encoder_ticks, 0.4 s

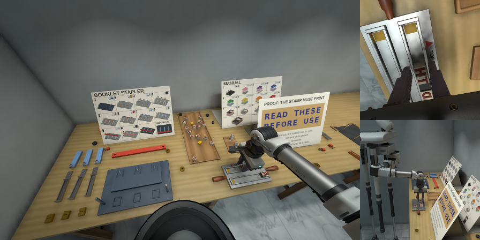R joints 99 94 -98 120 -91 81 -84, 563 -265 846, 0 0 -100, 97 26 0, 28. Torso joints 624. Base. Camera 252 7 1421, 72 6 -69, 8 -100 0
3174,3118,934,3418,1018,2971,1096,28,624,0,0,2048

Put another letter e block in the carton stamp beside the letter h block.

3142,3131,961,3460,1037,2987,1269,28,622,0,0,2048
